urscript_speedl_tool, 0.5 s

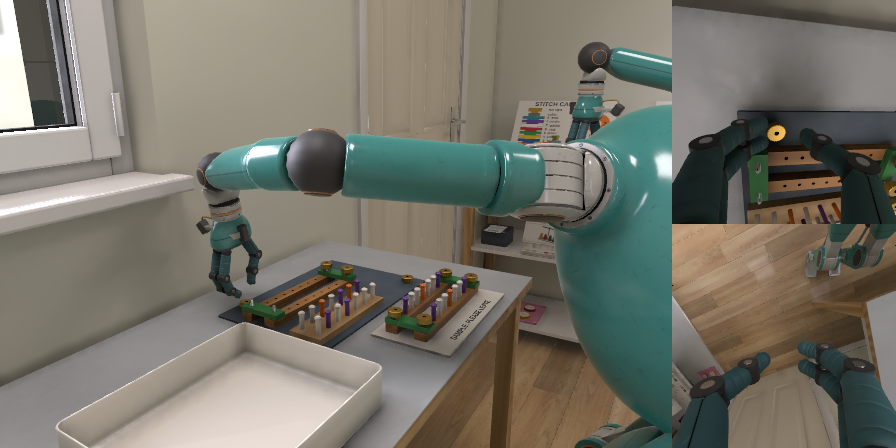R 612 200 1305, 0 100 0, -80 0 -60, 30, tips 0 -24 145, 12 23 147, -12 23 147. L -197 391 981, 10 99 13, 56 -16 81, 34, tips 0 26 145, 12 -25 146, -12 -25 146. Base. Camera 445, -1 27 96, 100 2 0

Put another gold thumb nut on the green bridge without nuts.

speedl(in_tool([0.000, 0.000, 0.000, 0.00, 0.00, 0.00]), a=5) # right
rq_move(195) # right
set_thumb([0.000, 0.000, 0.000]) # right
set_index([0.000, 0.000, 0.000]) # right
set_middle([0.000, 0.000, 0.000]) # right
speedl(in_tool([-0.001, 0.004, -0.015, 0.00, 0.00, 0.00]), a=5) # left
rq_move(185) # left
set_thumb([0.000, 0.000, 0.000]) # left
set_index([0.000, 0.000, 0.000]) # left
set_middle([0.000, 0.000, 0.000]) # left
set_base([0.000, 0.000, 0.000])
